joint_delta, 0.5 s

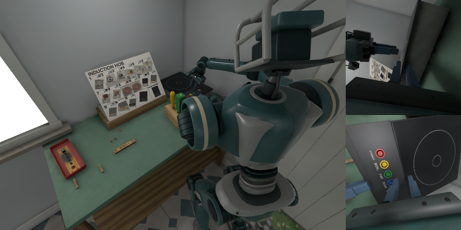R joints 86 0 -94 47 82 -66 -67, 643 27 845, 32 15 -94, 84 42 35, 26. L joints 33 -9 -65 64 -65 -88 2, 558 -1 805, 89 46 0, 0 1 -100, 15. Torso joints 313. Base. Camera -329 366 1488, 73 -14 -67, -21 -98 -3

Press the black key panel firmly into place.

R468478503456494524479500 L501499501496501502502500
